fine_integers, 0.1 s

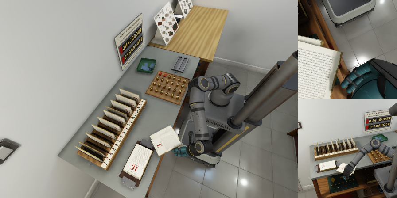R 223 476 23, 84 26 -47, -45 -14 -88, 22, tips 13 22 104, 17 56 105, 3 57 105. Base. Camera 234 746 887, 28 -52 -81, -90 -42 -4
22349,47573,2289,-17325,12736,-7668,2192,1266,2212,10436,1737,5620,10482,307,5708,10511,0,0,0

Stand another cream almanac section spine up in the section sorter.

23998,46168,1517,-17329,12735,-7645,2180,1246,2240,10478,1734,5626,10480,304,5711,10512,-1,1,-1
